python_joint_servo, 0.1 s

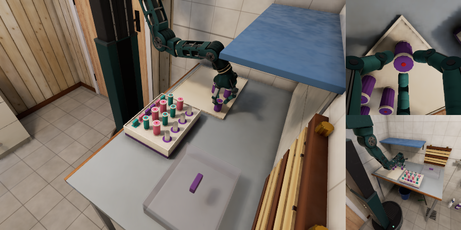R joints 2 20 83 14 -65 158, 561 9 914, 0 0 -100, -95 -32 0, 36, tips 0 -26 152, 23 13 152, -23 13 152. Torso joints 794. Base. Camera 776 -705 1468, -41 60 -68, 81 59 4
arm.servo_j([0.034, 0.353, 1.443, 0.253, -1.143, 2.751])
arm.gripper.move(0.036)
arm.move_thumb(0.000, -0.026, 0.152)
arm.move_index(0.023, 0.013, 0.152)
arm.move_middle(-0.023, 0.013, 0.152)
torso.move(0.794)
base.move(0.000, 0.000, 0.000)

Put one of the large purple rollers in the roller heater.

arm.servo_j([0.034, 0.350, 1.423, 0.256, -1.120, 2.745])
arm.gripper.move(0.016)
arm.move_thumb(0.000, -0.015, 0.148)
arm.move_index(0.009, 0.005, 0.146)
arm.move_middle(-0.009, 0.005, 0.146)
